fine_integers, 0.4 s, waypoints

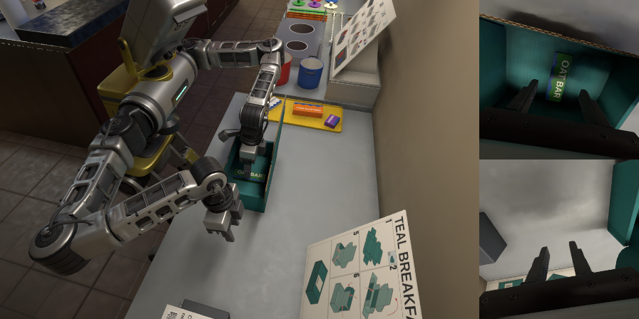R 369 -327 125, 21 1 -98, -2 100 0, 36. L 352 -60 68, 0 0 -100, -3 100 0, 72. Base. Camera 476 -637 753, -18 64 -74, 96 27 0
36949,-32691,12535,-331,29316,46,3551,35175,-6031,6752,-424,31388,-25,7164,0,0,0

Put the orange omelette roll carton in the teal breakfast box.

36945,-32680,12533,-331,29317,45,3551,34886,815,11371,-425,31081,48,7164,-8,1,0
